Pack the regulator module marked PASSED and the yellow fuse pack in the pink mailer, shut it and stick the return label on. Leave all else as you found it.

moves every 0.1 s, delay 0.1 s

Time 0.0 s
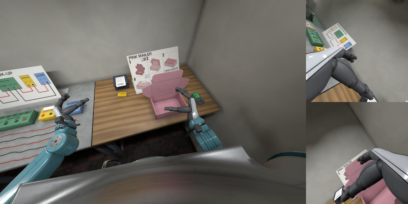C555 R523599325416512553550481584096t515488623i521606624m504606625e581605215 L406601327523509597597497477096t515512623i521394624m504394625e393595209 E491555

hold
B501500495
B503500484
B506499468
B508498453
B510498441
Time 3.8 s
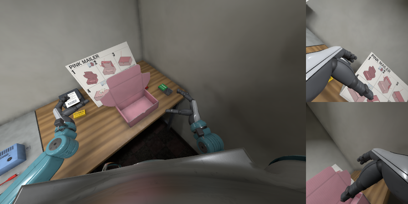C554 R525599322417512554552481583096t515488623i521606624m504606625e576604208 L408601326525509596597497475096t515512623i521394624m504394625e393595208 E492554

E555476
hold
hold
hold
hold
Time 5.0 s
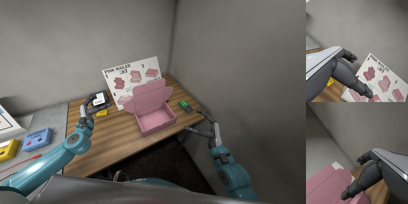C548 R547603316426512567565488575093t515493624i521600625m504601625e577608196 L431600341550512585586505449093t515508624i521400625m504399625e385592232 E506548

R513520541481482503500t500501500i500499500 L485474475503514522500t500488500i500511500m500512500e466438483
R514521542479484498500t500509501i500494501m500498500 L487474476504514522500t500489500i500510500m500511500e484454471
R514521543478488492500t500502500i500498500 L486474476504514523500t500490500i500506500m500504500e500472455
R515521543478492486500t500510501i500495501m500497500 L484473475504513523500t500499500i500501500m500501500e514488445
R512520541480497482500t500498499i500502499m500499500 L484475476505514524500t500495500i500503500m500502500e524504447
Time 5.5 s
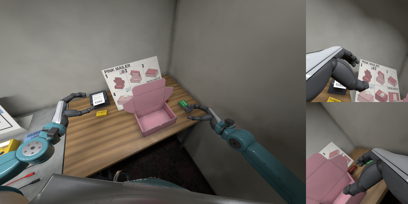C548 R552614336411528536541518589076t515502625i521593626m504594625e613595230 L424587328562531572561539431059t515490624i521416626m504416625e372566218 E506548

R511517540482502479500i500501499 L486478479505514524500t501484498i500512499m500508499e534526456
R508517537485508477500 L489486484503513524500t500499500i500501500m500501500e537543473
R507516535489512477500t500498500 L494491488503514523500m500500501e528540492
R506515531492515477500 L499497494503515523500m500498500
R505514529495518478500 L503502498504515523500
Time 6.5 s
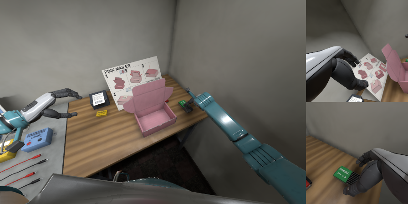C548 R562633370468586539584506554078t515500624i521593625m504593625e589595271 L420584320546574550472565429055t515488624i521418626m504418625e382578210 E506548

L519528521503514524500
R500501500 L519529521504514524500
L519528520504514523500
L516525517503512520500
L513520514502510516500e488465541
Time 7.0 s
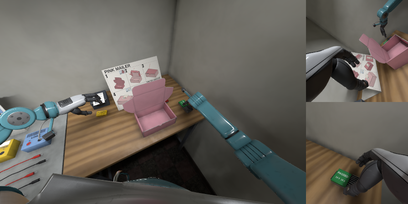C548 R563634372476588542587500549078t515500624i521593625m504593625e585595274 L429600331523586546431548446055t515489624i521418626m504418625e370568232 E506548

L512517512502508514500e493468539
L509516511502507513500e499485531
L508516509502507512500e505511519
L508513507501506509500e507523510
hold
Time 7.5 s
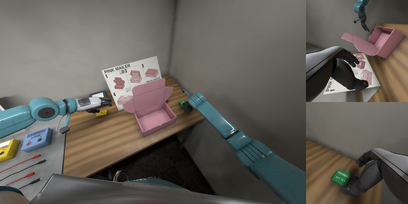C548 R563634372476588542587500549078t515500624i521593625m504593625e585595274 L434609337507588547413528459055t515489624i521418626m504418625e368559250 E506548

L502501501500501502500
hold
hold
hold
R500513503
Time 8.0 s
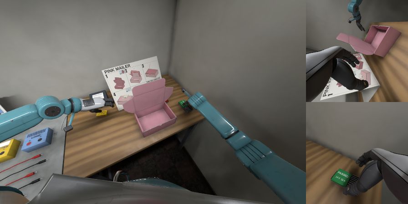C548 R563634372476588542587500549078t515500624i521593625m504593625e585595274 L435611338504588547411524462055t515489624i521418626m504418625e369563251 E506548

R500527507t500503500i500496500m500497500
R498534508t500505500i500494500m500495500
R497533508t500505500i500493500m500495500e487500506
R497527506t500505500m500495500
R498518504i500497500m500499500
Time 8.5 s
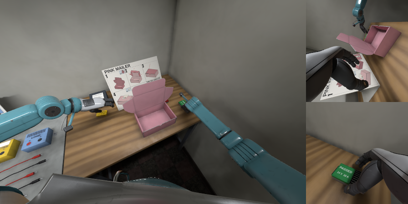C548 R562647375476588542587500549069t515504624i521588625m504589625e580596275 L435611338504588547411524462055t515489624i521418626m504418625e369563251 E506548

R498508502t500513500i500491500m500496500
Rt500501500i500498500m500499500
R501500500t500499500i500501500m500499500
Ri500504500
Rt500498500
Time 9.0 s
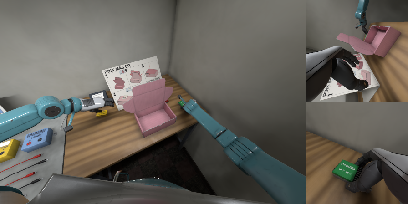C548 R561652376476588542587500549059t515510625i521583625m504586625e577596277 L435611338504588547411524462055t515489624i521418626m504418625e369563251 E506548

R500502500i500501500
R500503500t500503500i500496500m500497500
Rt500508500i500490500m500492500
Rt500512500i500487500m500488500
Rt500511500i500494500m500488500
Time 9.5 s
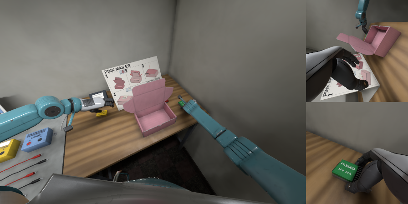C548 R562652376476588542587500549057t515511625i521582625m504584625e577596277 L435611338504588547411524462055t515489624i521418626m504418625e369563252 E506548

Rt500505500m500501500
Rt501518497i500489498m500499499
Rt502531493i499481496m500494498
Rt503533491i499478495m500492498
R500502500t503534490i499475494m500488497
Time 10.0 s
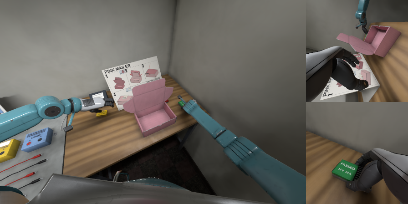C548 R562652376476588542587500549049t515515625i521579625m505580625e577596277 L435611338504588547411524462055t515489624i521418626m504418625e369563251 E506548

Ri499474494m500487497
hold
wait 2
R500489499 L492507505500502501500t500503500i500497500m500497501
R501475498 L483515511499504504500t500508500i500492500m500491500
R502465495500499500500 L474522516498505506500t500514500i500487500m500486500
